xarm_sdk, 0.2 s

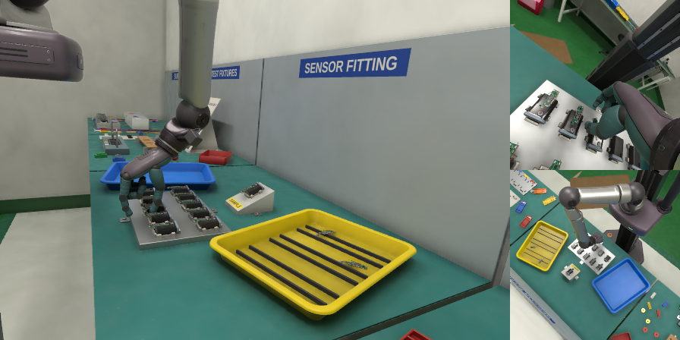R 258 -89 836, 0 0 -100, -100 0 0, 20, tips 15 22 124, 15 72 126, 6 43 74, -10 40 66, -21 39 60. Base. Camera 161 -777 1096, 46 86 -23, 89 -46 7
arm.set_servo_cartesian([258.4, -89.2, 835.7, 179.7, -0.3, -90.1])
arm.set_gripper_position(178)
arm.move_thumb(15.1, 22.4, 124.3)
arm.move_index(14.8, 71.5, 125.8)
arm.move_middle(6.2, 43.5, 74.2)
arm.move_ring(-9.8, 40.3, 66.1)
arm.move_little(-21.5, 39.3, 59.7)
base.move(0.0, 0.0, 0.0)

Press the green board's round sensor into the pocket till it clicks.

arm.set_servo_cartesian([248.7, -86.6, 836.3, 179.7, -0.3, -90.1])
arm.move_thumb(14.8, 21.8, 124.3)
arm.move_index(14.6, 71.2, 125.8)
arm.move_middle(6.1, 43.8, 74.0)
arm.move_ring(-9.8, 40.4, 66.5)
arm.move_little(-21.3, 39.3, 59.8)
base.move(-0.1, 0.1, 0.0)
